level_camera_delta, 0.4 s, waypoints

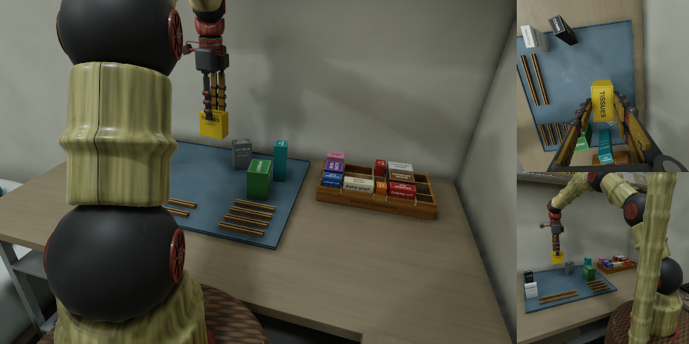R -127 327 954, -1 100 -1, 38 1 92, 41. Base. Camera 515, 1 49 87, 100 -1 0

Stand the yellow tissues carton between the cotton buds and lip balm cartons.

R652499503501495499497 B500500500
